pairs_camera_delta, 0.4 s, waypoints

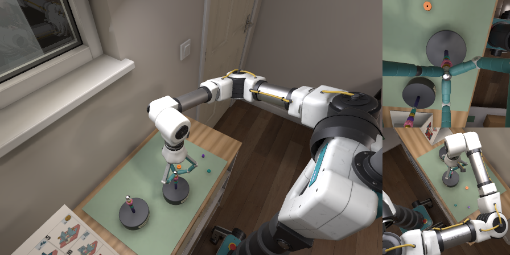R -61 189 833, -4 67 74, 54 63 -55, 10, tips 0 -11 167, 11 6 167, -10 6 167. Camera 1763, 4 -66 -75

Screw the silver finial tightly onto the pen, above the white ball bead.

position x=+0 y=-1 z=-1 rotation rx=-2.1 ry=+38.1 rz=+42.2 grip=-10 thumb thumb_x=+0 thumb_y=+3 thumb_z=-2 index index_x=-5 index_y=-2 index_z=-3 middle middle_x=+4 middle_y=-3 middle_z=-3
